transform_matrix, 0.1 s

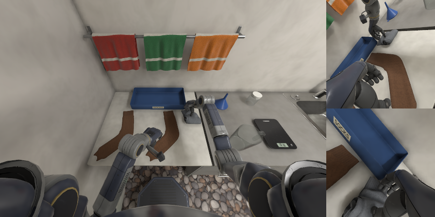R 593 -197 320, -10 -3 -99, 95 29 -11, 43, tips 15 18 125, 21 75 125, 4 76 125, -12 75 122, -27 78 109. L 330 40 401, 0 0 -100, -87 50 0, 46, tips 15 -16 124, 21 -77 125, 4 -77 125, -12 -78 122, -28 -80 109. Base. Head 0 52. Camera 108 -1 985, 62 0 -79, 0 -100 0
right matrix: -0.290 0.952 -0.101 0.593 0.957 0.288 -0.030 -0.197 0.000 -0.106 -0.994 0.320; gripper: 0.043; thumb: 0.015 0.018 0.125; index: 0.021 0.075 0.125; middle: 0.004 0.076 0.125; ring: -0.012 0.075 0.122; little: -0.027 0.078 0.109
left matrix: -0.496 -0.868 0.003 0.330 -0.868 0.496 0.004 0.040 -0.005 -0.001 -1.000 0.401; gripper: 0.046; thumb: 0.015 -0.016 0.124; index: 0.021 -0.077 0.125; middle: 0.004 -0.077 0.125; ring: -0.012 -0.078 0.122; little: -0.028 -0.080 0.109
base: 0.000 0.000 0.000
head: 0.001 0.906

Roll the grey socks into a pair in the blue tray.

right matrix: -0.290 0.952 -0.094 0.593 0.957 0.289 -0.031 -0.197 -0.002 -0.098 -0.995 0.322; gripper: 0.042; index: 0.021 0.076 0.125
left ring: -0.012 -0.077 0.121; little: -0.027 -0.079 0.109
